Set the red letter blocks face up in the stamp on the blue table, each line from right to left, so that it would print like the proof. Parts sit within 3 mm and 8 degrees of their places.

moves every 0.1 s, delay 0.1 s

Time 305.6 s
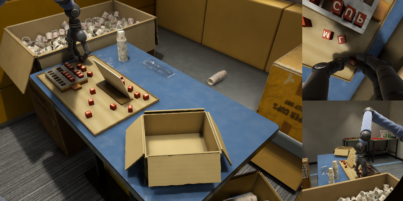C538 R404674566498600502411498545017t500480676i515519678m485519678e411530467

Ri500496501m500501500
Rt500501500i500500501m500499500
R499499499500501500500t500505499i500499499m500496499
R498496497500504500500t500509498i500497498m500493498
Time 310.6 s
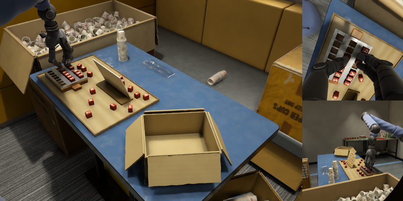C538 R391663531503600506543493590022t500477676i515521677m485522678e428537433

R499504499
R498505498
R498506497
Rt500499501
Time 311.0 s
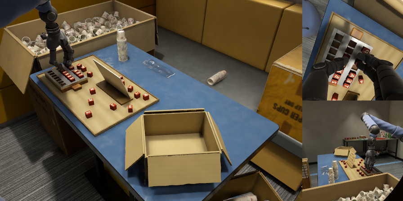C538 R391665531503600506543493590021t500478675i515522678m485522678e429538433

Rt500497502
Rt500495502
Rt500495503
R499502499t500494503
R499498499t500493503
R499494499
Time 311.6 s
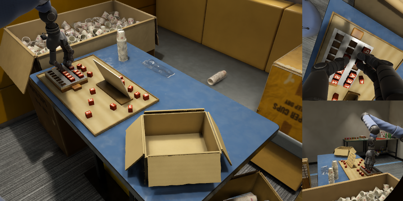C538 R391665531503600506543493590020t500480676i515522678m485522678e429538433

R501492502501498500500t500494502
R505492506501496500500t500499500
R510493513500491502500t500503499
R515495521500485503500
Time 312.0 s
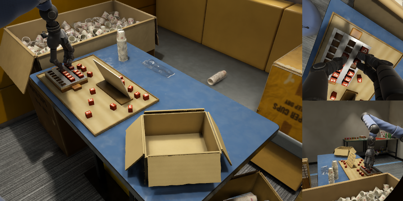C538 R392662532502600507541493591027t500473678i515522678m485522678e429538432

R518498527500479504500
R518502529501475505500t500501499
R514507525502476505500
R510513518502481504500
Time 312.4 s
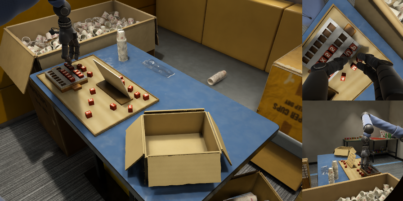C538 R399662542495600506517495598024t500476677i515522678m485522678e427537437

R505512510502487503500
R501508503502492502500
R500503500
hold
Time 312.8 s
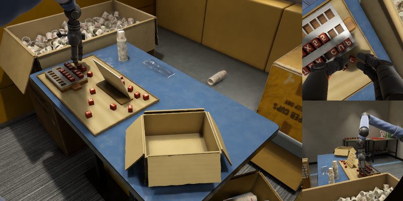C538 R403668549487599506491493599023t500476676i515522678m485522678e427539441

hold
hold
R499503498
R498508498500499499500
R498511498
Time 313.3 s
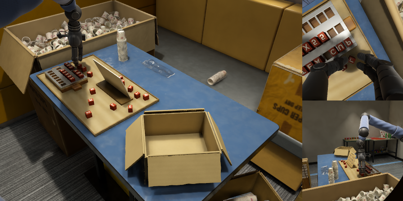C538 R403669549487599506490492599023t500476676i515522678m485522678e428540441

R499510499t500504500i500496500m500496500
R499507499i500495500m500495500
Rt500504500i500495500m500495500
Rt500499500i500495500m500501500
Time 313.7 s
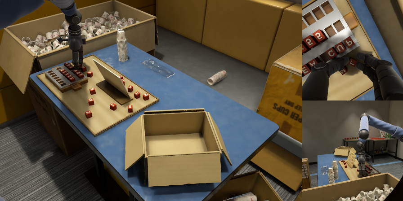C538 R403674548488599506489493599018t500479676i515519678m485520678e428542443

R499500499t500502499i500499499m500498499
R499500499t500506498i500497498m500495498
R499498499t500509497i500496498m500492498
R499494499i500495498m500492498
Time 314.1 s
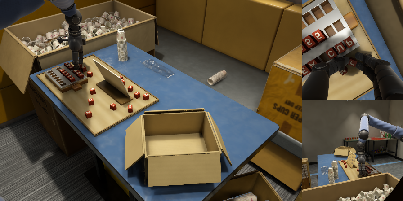C538 R403674548488599506489492599015t500480676i515515677m485519678e428542443

R499488498
R498479494500501500500t500507498m500490497
R498471489500504500500m500489497
R497472480500510499500i500499500
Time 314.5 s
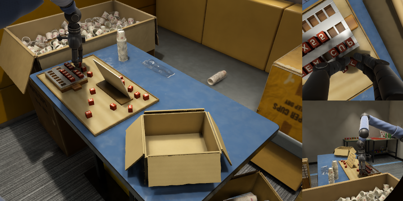C538 R403671548488599506490492599011t500482675i515511676m485520678e428540440

R496478471501516498500
R494486461501521498500
R493493455501524499500e520529452
R492498454501522499500e520536454
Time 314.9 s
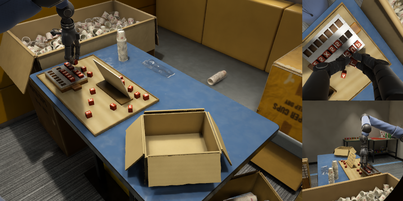C538 R402660538491599510508491599010t500482676i515510675m485520679e432542424

R492500456501518499500
R492499461500511499500
R492499464499506500500
R493500468499503500500i500499500m500488496
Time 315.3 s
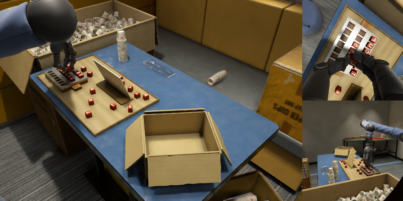C538 R398660517496599515538488592010t500482676i515510675m485520679e440558405

R495501475
R497501483
R497501488
R497501488e503519492
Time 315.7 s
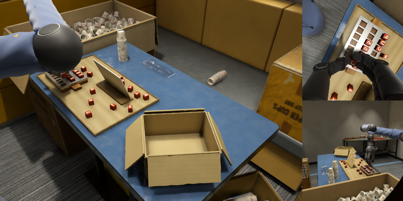C538 R396660507496599515540487591010t500482676i515509675m485520679e443573396

R497501488e502513490
R497501489e501509490
R498501490e500505491
R498500493e500505494
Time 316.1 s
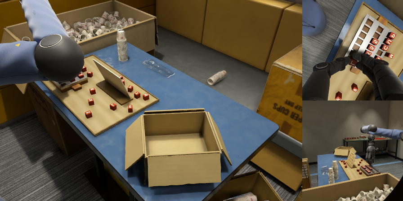C538 R395661501496599515540488591010t500482676i515509675m485520679e443578392

Re500503498
hold
hold
hold
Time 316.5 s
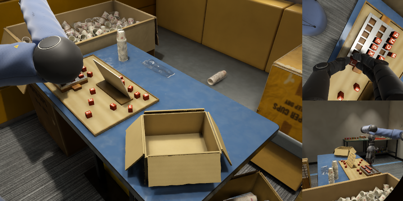C538 R395662500496599514540488591010t500482676i515509675m485520679e443578390

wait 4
R499499501
R499501502501501499500e499496499
R498502502e498490499
R498502501e498489497
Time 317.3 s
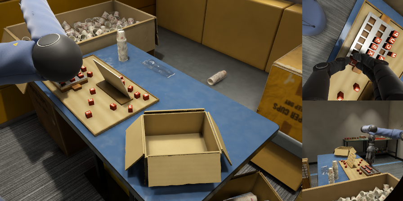C538 R395663500497599515541488590010t500482676i515509675m485520679e443576390

R499503501e498491497
R499503501e498491498
R498504500e498491498
R499503500e497490499
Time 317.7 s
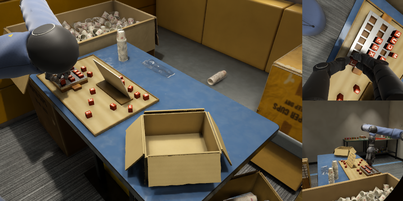C538 R395665500497599515541488590010t500482676i515509675m485520679e442570390

R499503500e497489498
R499503500e497489498
R499502500e498492498
hold
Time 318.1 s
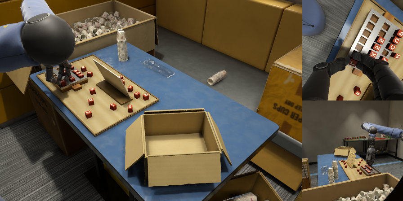C538 R395667500497599515541488590010t500482676i515509675m485520679e440564391

hold
hold
hold
R499499500t500504499m500492497e498495500
Rt500501500m500499500e496488500
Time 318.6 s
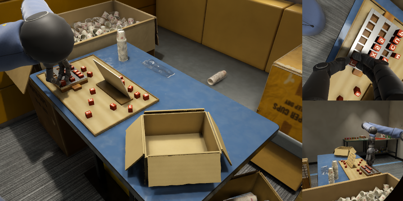C538 R395667500497599515541487590010t500482676i515509675m485520679e440563390

Rt500499500i500501500m500501500e496487499
R500497500t500498500i500503500m500503500e496487498
R500493501500500499500e496487501
R499489501m500501500
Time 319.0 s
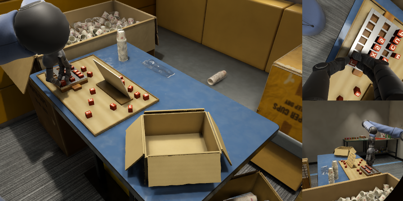C538 R395667500497599515541488590013t500480677i515510675m485521679e438556391

R500486502498500499500t500500499m500499500
R502486503497500498500t500498499i500502500m500501500
R504490507497500497500t500498500i500507502m500501500
R505495510497500497500i500508502m500500499
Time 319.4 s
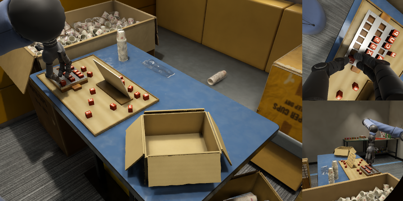C538 R396662502499599512541489591016t500479676i515512675m485522679e436549394

R505500509497500498500t500499501i500507502
R503502506498500498500
R501505502499500499500i500503501
R499506499
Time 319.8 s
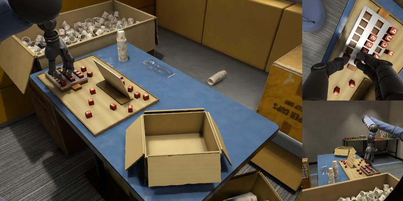C538 R399662505503600508540492591022t500477677i515520678m485522678e434542403

R498506498
R498506497t500499500
hold
hold
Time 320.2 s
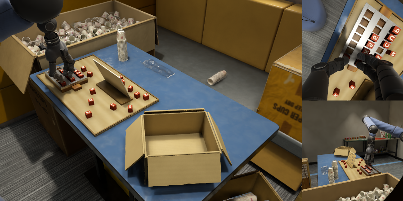C538 R399664505503600507540492591020t500479675i515522678m485522678e434543404

Rt500495502
Rt500494502
Rt500493502m500501500
R499498499t500493503
R499493500t500492503
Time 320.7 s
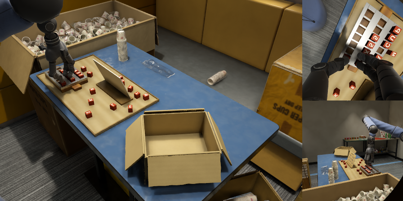C538 R399665505503600507540493591020t500479675i515522678m485522678e434543404

R500492503
R501493509t500499500
R505494520498496501500t500503499i500501500
R508495529496492502500
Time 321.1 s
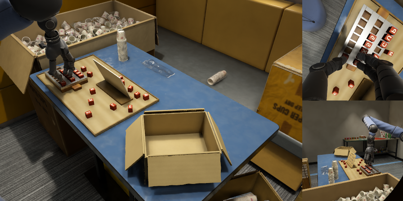C538 R399663507503600507540492591028t500472678i515522678m485523678e433541405

R511497535495489503500t500503499
R512498538495487505500
R513499541495489505500
R513500544497493503500
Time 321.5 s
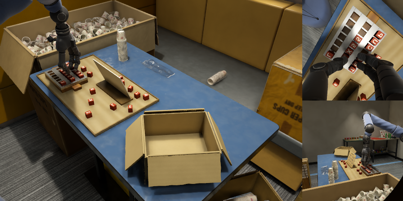C538 R403662519498600500528500596025t500475677i515523678m485523678e428533423

R510505542499496501500
R507512535
R504514524
R501511514
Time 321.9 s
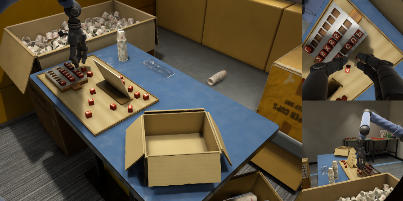C538 R409665539494600495518506598025t500476677i515523678m485523678e422530443

R500506505
hold
R499498499501500500500
hold
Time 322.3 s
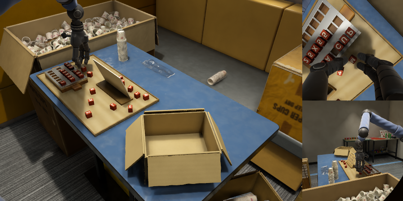C538 R410669543494600495519506598025t500476676i515523678m485523678e421532448

hold
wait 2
R499499498
hold
hold
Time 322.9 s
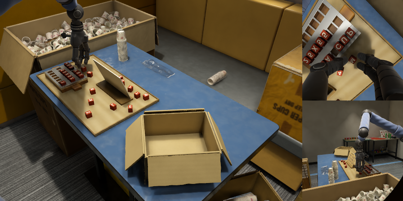C538 R410669543494600496518505598025t500476677i515523678m485523678e422532447

R499499499
R499503499
R499508498
R499510498
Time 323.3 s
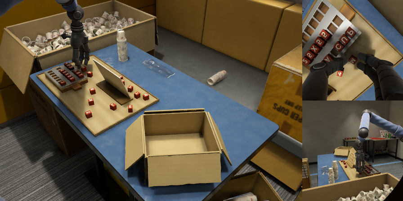C538 R410670543494600496519505598025t500476676i515523678m485523678e422532447

R499510499t500504500i500496500m500496500
R499506499t500505500i500495500
R499502499t500504500i500495500m500496500
Rt500499500i500495500m500501500
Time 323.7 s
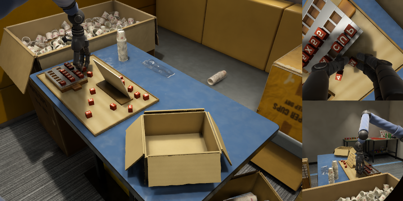C538 R410674543494600496518505598019t500479676i515520678m485521678e423534448

Rt500501500i500499500m500499500
Rt500504499i500498499m500497499
R499498499t500508497i500496498m500494498
R499494499t500510497i500494498m500492498
R498487499
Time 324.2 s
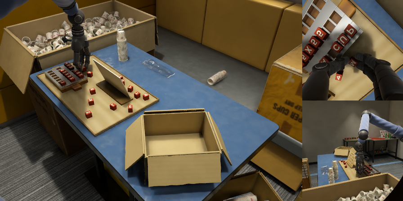C538 R410674542494600496519505598016t500480676i515516678m485520678e423534448

R493477499501501499500i500497499m500490497
R486469496502503498500i500498499m500488496
R477471491503506497500i500498499
R470478487505508496500
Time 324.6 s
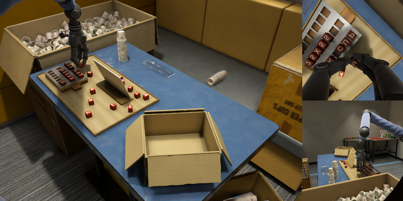C538 R407666542495600498521503598010t500483676i515511676m485522679e422531444

R463488483504506497500
R459495480502504499500
R463500482
R471503485
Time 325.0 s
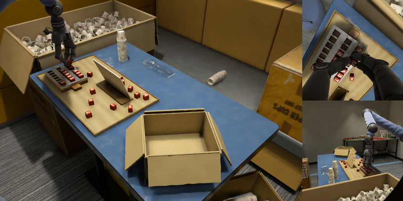C538 R392660536500600504529497595010t500483676i515509675m485521679e423528437

R481505489
R489504493
R494502497500500500500
R497500499500500500500
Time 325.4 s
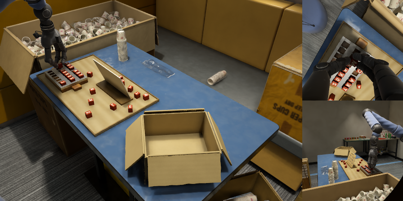C538 R383662531500600503530497595010t500483676i515509675m485521679e423528437

hold
hold
hold
R501500499500499499500
R501501499500498499500
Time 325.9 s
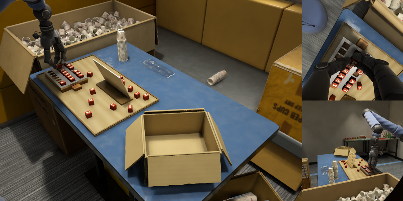C538 R383663531500600503530497595010t500483676i515509675m485521679e423528438

R500502499
R499503499
R499504499
R499503499
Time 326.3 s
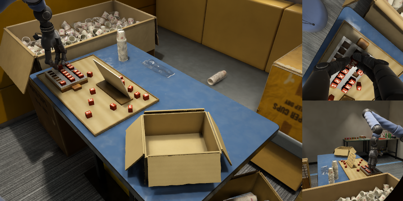C538 R383664531500600503528497596010t500483676i515509675m485521679e423529438

R499503499
R499503499
R499504500
R499503500t500506498m500487495
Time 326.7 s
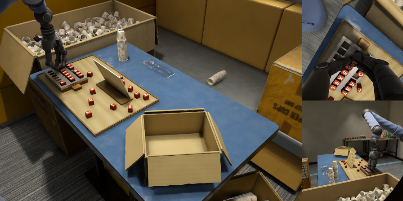C538 R384666531500600503528497596010t500483676i515509675m485521679e423530439

R499501499
hold
hold
Rt500505498m500491497
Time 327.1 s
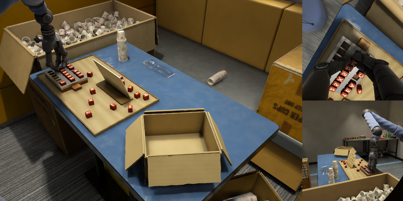C538 R384668531500600503528497596010t500483676i515509675m485521678e423530440

R500499500t500502499m500497499
Rt500499500i500501500m500501500
R500497500t500498500i500502500m500502500
R500493500t500498500i500503500m500502500
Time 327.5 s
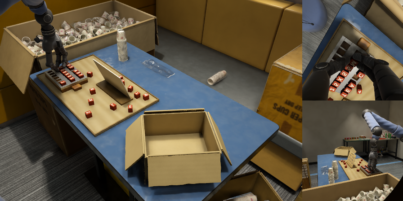C538 R384668531500600503528497596012t500481676i515510675m485522678e423530440

R499489500501500499500
R500485501m500499500
R501485504502500499500t500499500i500502500m500499500
R503489509t500497500i500507502
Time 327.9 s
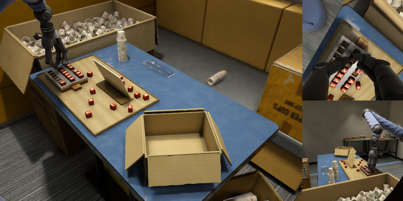C538 R384664531501600504528496596016t500480676i515512675m485523678e423529438

R505495511502500500500i500508502
R504499510t500498500i500508502
R502501506501500499500
R500504503501500499500i500503501
